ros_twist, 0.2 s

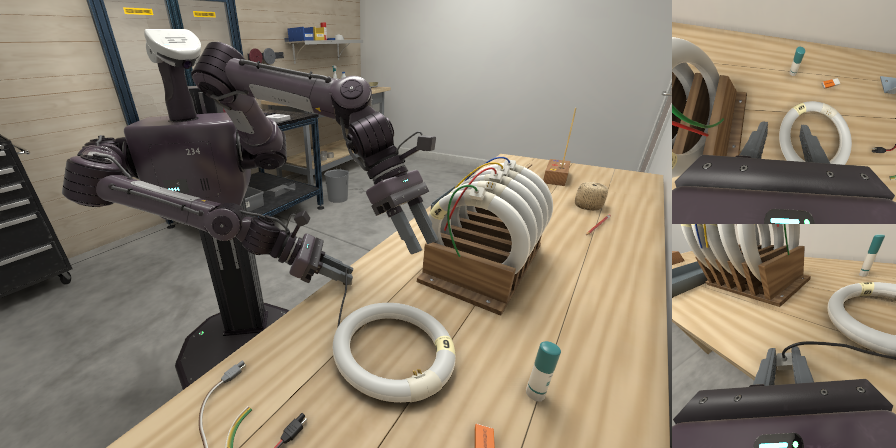R 438 405 23, 15 87 -47, 99 -17 0, 21. L 557 529 165, 49 35 -80, 67 -74 9, 46. Camera 1056 348 467, -89 6 -45, 9 100 -5

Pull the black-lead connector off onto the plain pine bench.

right_twist: {linear: {x: -0.007, y: 0.003, z: -0.017}, angular: {x: 0.00, y: 0.00, z: 0.00}}
right_gripper: {position: 0.000}
left_twist: {linear: {x: 0.000, y: 0.000, z: 0.000}, angular: {x: 0.00, y: 0.00, z: 0.00}}
left_gripper: {position: 0.046}
